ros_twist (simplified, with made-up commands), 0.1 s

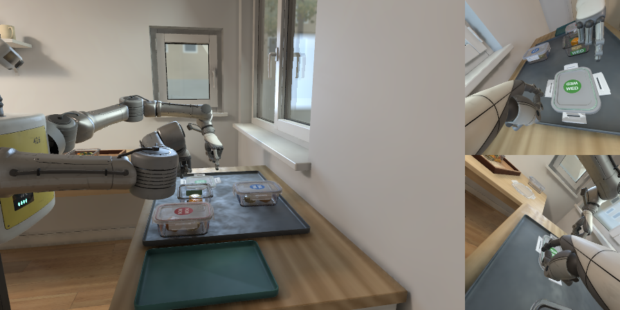R 480 339 56, 9 2 -100, 13 99 3, 0, tips 27 85 102, 31 118 131, 5 43 70, -11 40 63. L 595 590 58, -13 -3 -99, -60 80 6, 0, tips 27 -85 102, 31 -119 131, 6 -43 70, -11 -40 64. Base. Camera 578 -747 402, 9 97 -22, 100 -9 0

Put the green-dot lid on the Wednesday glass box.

right_twist: {linear: {x: 0.003, y: -0.002, z: -0.021}, angular: {x: 0.00, y: 0.00, z: 0.00}}
right_gripper: {position: 0.000}
right_thumb: {thumb_x: 0.000, thumb_y: 0.000, thumb_z: 0.000}
right_index: {index_x: 0.000, index_y: 0.000, index_z: 0.000}
right_middle: {middle_x: 0.000, middle_y: 0.000, middle_z: 0.000}
right_ring: {ring_x: 0.000, ring_y: 0.000, ring_z: 0.000}
left_twist: {linear: {x: -0.001, y: -0.004, z: -0.017}, angular: {x: 0.00, y: 0.00, z: 0.00}}
left_gripper: {position: 0.000}
left_thumb: {thumb_x: 0.000, thumb_y: 0.000, thumb_z: 0.000}
left_index: {index_x: 0.000, index_y: 0.000, index_z: 0.000}
left_middle: {middle_x: 0.000, middle_y: 0.000, middle_z: 0.000}
left_ring: {ring_x: 0.000, ring_y: 0.000, ring_z: 0.000}
cmd_vel: {linear: {x: 0.000, y: 0.000}, angular: {z: 0.00}}
